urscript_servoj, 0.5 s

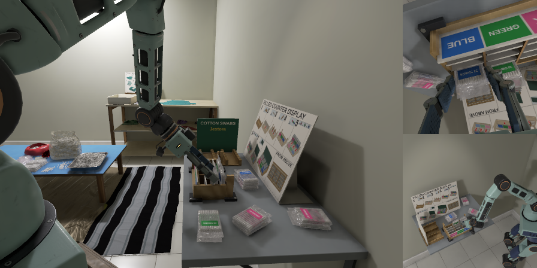R joints -14 50 18 109 -88 55 149, 563 69 84, 46 -53 -71, 75 66 0, 62. Torso joints 405. Base. Camera 43 -283 400, 76 58 -28, 61 -79 3
servoj([-0.2421, 0.8747, 0.3083, 1.9031, -1.5399, 0.9685, 2.5975])
rq_move(140)
set_torso([0.405])
set_base([0.000, 0.000, 0.0000])

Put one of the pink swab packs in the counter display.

servoj([-0.2575, 0.8107, 0.3310, 1.9512, -1.4989, 0.9882, 2.5911])
set_base([0.000, 0.000, -0.0001])
